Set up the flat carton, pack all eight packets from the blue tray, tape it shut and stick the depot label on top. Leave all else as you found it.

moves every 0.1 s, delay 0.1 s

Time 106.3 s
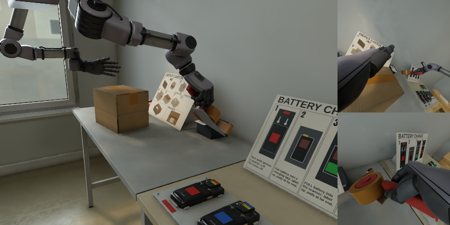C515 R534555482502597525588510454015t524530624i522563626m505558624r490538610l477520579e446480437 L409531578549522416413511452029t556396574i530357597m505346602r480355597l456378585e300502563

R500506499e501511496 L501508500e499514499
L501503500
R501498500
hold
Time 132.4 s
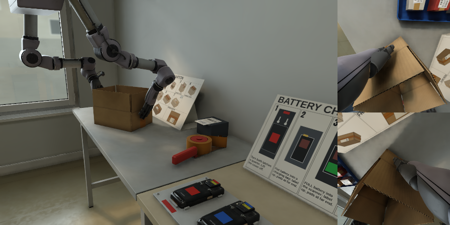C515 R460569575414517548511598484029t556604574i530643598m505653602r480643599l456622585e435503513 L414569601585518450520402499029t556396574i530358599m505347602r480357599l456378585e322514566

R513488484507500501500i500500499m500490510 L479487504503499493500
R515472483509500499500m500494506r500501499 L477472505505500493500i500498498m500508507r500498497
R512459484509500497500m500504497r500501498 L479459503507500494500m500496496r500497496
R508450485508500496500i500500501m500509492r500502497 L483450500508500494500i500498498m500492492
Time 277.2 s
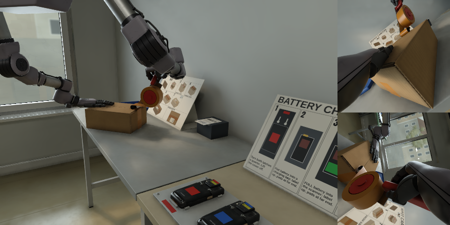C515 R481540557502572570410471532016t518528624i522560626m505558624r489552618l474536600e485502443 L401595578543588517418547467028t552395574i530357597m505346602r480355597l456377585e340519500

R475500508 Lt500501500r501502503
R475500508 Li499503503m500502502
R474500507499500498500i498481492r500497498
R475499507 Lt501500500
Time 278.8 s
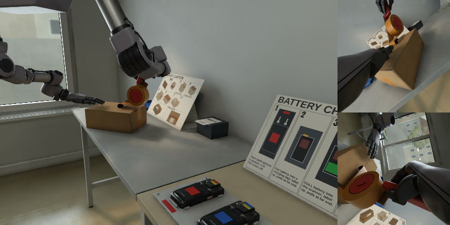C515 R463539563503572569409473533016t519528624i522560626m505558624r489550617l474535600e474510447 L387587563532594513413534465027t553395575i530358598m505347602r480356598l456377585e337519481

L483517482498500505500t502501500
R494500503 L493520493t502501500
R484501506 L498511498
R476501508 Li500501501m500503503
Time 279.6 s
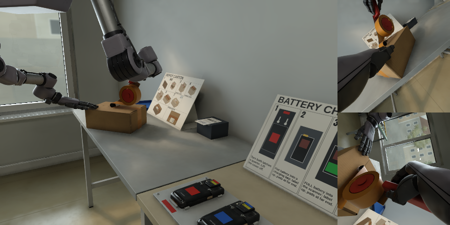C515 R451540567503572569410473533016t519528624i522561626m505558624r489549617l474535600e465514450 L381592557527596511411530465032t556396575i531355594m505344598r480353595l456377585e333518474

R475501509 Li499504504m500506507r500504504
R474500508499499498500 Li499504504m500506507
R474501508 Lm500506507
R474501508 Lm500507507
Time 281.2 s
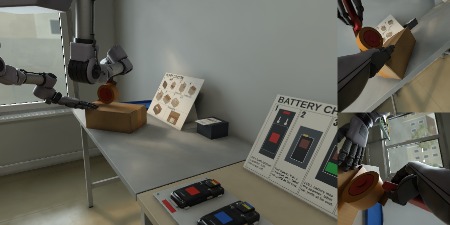C515 R418540580507573568408478533016t518527624i522559625m505558623r489549616l474535600e427520463 L381592557529595512412531465030t556396575i530357597m505346602r480356598l456377585e332518474

R496508498 Lm500508508
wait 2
R496506498 Li500503503
R494498498 Lr500501501
R493487499
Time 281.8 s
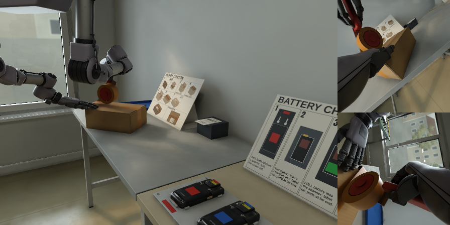C515 R417540579507573568408478533016t518527624i522559625m505558623r489549616l474535600e426520464 L382592557529595512412531465029t556396575i530357598m505346602r480356598l456377585e332518474

R494476500
R500467501 L498502497
R506463497 L496490493m500509509
R511462495 L495476489m500509509
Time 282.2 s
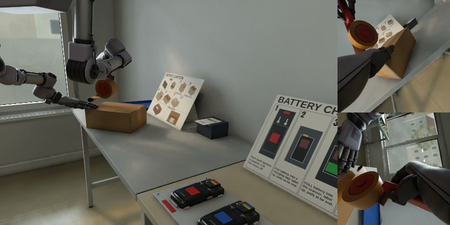C515 R416531579507573568408478533016t518527624i522559625m505558624r489549616l474535600e425519465 L381591557528595512411530465029t556396575i530358598m505347602r480356598l456377585e332518474

R509475496 L496467488i500499500m500506506r500499500
R504490499 L497467490i500497497m500496497r500499499
L497478494m500493493r500499499
R500499500 L499491497i500498497m500493493r500498498
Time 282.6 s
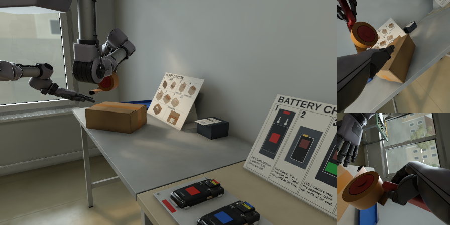C515 R419522578507573568408478533016t518527624i522559625m505558624r489549616l474535600e430520468 L379579552526596511411528465027t556396575i530358599m505352608r480356599l456377585e334515466

L501499500i500497497r500497497
Li500497497
R500500500500500501500 Li500498497r500498497
Li500498498
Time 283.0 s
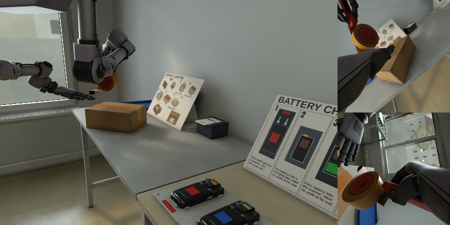C515 R419522578507573568408478533016t518527624i522559625m505558624r489549616l474535600e430520468 L379578552526596510411528465030t556396575i530357597m505347602r480355597l456377585e335515465

R500497500 L500498501r500501500
R500490500e500492499 L500491501i500499498r500501501e500492501
R500482500e500483499 L500483500i500498498e500483501
R500477500e500477498 L500478500e500477501
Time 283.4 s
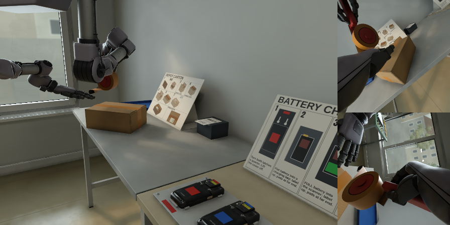C515 R419520578506573568408477533016t518527624i522559625m505558624r489549616l474535600e430519468 L379575552526596510411528465029t556396575i530357598m505347602r480355597l456377585e334514465

R500479500e500478498 L500481500i500499498e500479501
R500485500e500485499 L500487500i500498498e500485501
hold
L500499500i500499498
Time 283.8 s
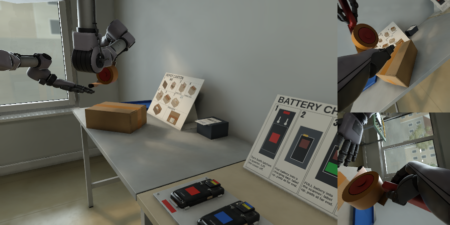C515 R419513578506573568408478533016t518527624i522559625m505558624r489549616l474535600e430511467 L379569552526596510411528465029t556396575i530357598m505347602r480355597l456377585e334506465

Li500498498
hold
Li500499498
Li500498498 B500501499
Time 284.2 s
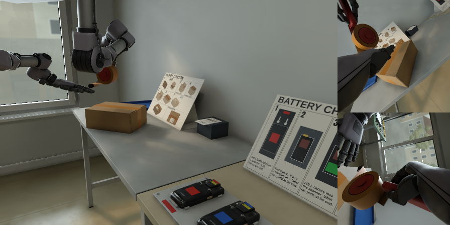C515 R419513578506573568408478533016t518527624i522559625m505558624r489549616l474535600e430511468 L379568552526596510411528465030t556396575i530357597m505347602r480355597l456377585e334505465

B500504495
Li500499498 B501509489
Li500498498 B502515482
B503521475
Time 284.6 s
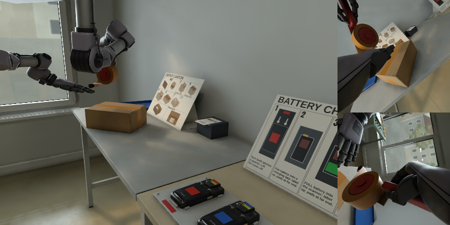C515 R419513578508573568409478535016t518527624i522559625m505558624r489549616l474535600e429511467 L379569552526596510410528466029t556396575i530357598m505347602r480355597l456377585e333505466

Li500499498 B503526469
Li500498498 B504532462
B504537456
Li500499498 B506542449
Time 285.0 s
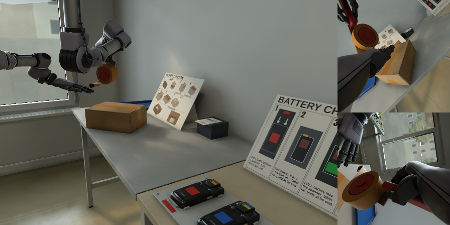C515 R419513578514573567413478543016t518527624i522559625m505558624r489549616l474535600e419511467 L376569557527596507407528475029t556396575i530357598m505347602r480355597l456377585e324505474

Li500498498 B507546444
B508551439
Li500499498 B508555435
Li500498498 B508558430
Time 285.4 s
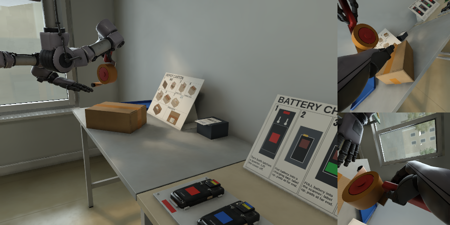C515 R418513579525573564421477557016t518527624i522559625m505558624r489549616l474535600e401511469 L372568565527596503404527491030t556396575i530357597m505347602r480355597l456377585e308505491

B510561425
Li500499498 B511565420
Li500498498 B512568418
B512570416
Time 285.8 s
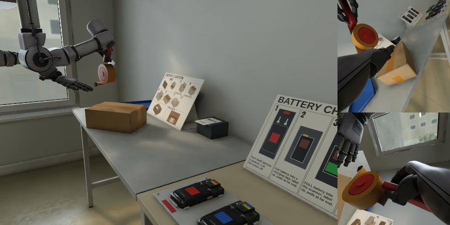C515 R417513580537573557435477572016t518527624i522559625m505558624r489549616l474535600e378511476 L370568576527596497404527511029t556396575i530358598m505347602r480355597l456377585e291505516

Li500499498 B512572413
R500499501 Li500498498 B512573412
B513574410
Li500499498 B513575409
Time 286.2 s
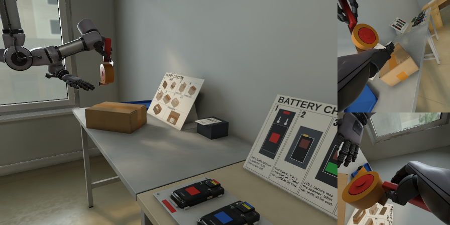C515 R417513581550573546454477586016t518527624i522559625m505558624r489549616l474535600e354511490 L370569589526596491410527534029t556396575i530358598m505347602r480355597l456377585e279505550

Li500498498 B513576408
B513574410
Li500499498 B513572412
Li500498498 B513572412
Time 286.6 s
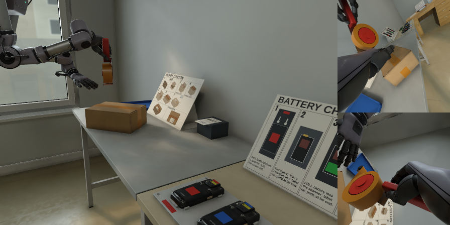C515 R417513583560573532478477595016t518527624i522559625m505558624r489549616l474535600e332511511 L373569602522596484422527556030t556396575i530357597m505347602r480355597l456377585e276505588

B512571415
Li500499498 B511569417
Li500498498 B511568418
B510564422
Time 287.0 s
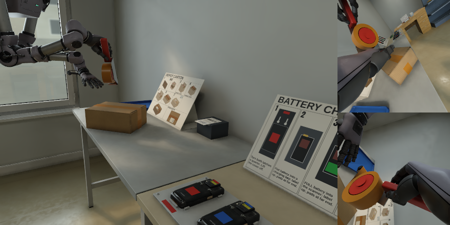C515 R417513584566573516501477597016t518527624i522559625m505558624r489549616l474535600e318511535 L380569614518596479438527573029t556396575i530358598m505347602r480355597l456377585e282505624

Li500499498 B510560427
Li500498498 B509556432
B508553436
Li500499498 B507549441
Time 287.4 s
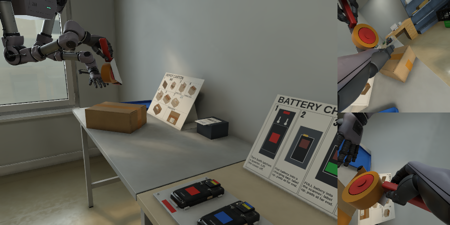C515 R418513585568573502521477595016t518527624i522559625m505558624r489549616l474535600e310511558 L387568622513596476454527585029t556396575i530358598m505347602r480355597l456377585e294505652

Li500498498 B506545445
B505541451
Li500499498 B504535458
Li500498498 B504529465
